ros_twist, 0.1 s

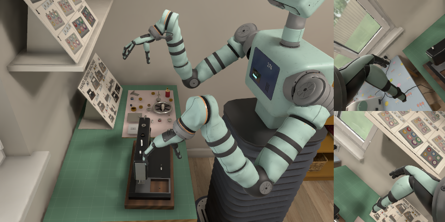R 529 -215 478, 25 14 -96, 97 -5 24, 81, tips 13 -10 103, 18 89 104, 3 90 105. L 497 259 380, 0 0 -100, -100 0 0, 81, tips 13 10 103, 18 -89 104, 3 -90 105. Base. Camera 604 809 966, -16 -79 -59, -98 18 3

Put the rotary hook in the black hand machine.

right_twist: {linear: {x: -0.053, y: -0.135, z: 0.015}, angular: {x: 0.19, y: -0.25, z: 0.05}}
right_gripper: {position: 0.081}
right_thumb: {thumb_x: 0.000, thumb_y: 0.000, thumb_z: 0.000}
right_index: {index_x: 0.000, index_y: 0.000, index_z: 0.000}
right_middle: {middle_x: 0.000, middle_y: 0.000, middle_z: 0.000}
left_twist: {linear: {x: -0.001, y: -0.004, z: 0.001}, angular: {x: 0.00, y: 0.00, z: 0.00}}
left_gripper: {position: 0.081}
left_thumb: {thumb_x: 0.000, thumb_y: 0.000, thumb_z: 0.000}
left_index: {index_x: 0.000, index_y: 0.000, index_z: 0.000}
left_middle: {middle_x: 0.000, middle_y: 0.000, middle_z: 0.000}
cmd_vel: {linear: {x: 0.000, y: 0.000}, angular: {z: 0.00}}
